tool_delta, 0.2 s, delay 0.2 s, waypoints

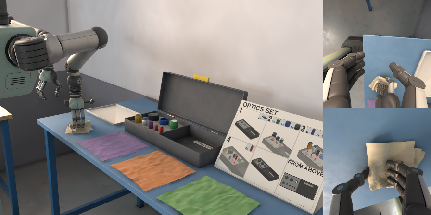R -436 629 1676, 2 100 -6, 39 -6 -92, 41, tips 0 -29 143, 23 30 146, 0 30 146, -23 30 146. L -606 506 1783, 0 100 -1, 76 0 65, 58, tips 0 39 145, 23 -37 146, 0 -37 147, -23 -37 147. Base. Camera 647, 1 30 95, 100 -2 0

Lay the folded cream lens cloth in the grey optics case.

R500501501499500500493t500503502i500497501m500495501r500495501 L499500500500500500501t500500500i500500500m500500500 B500500500
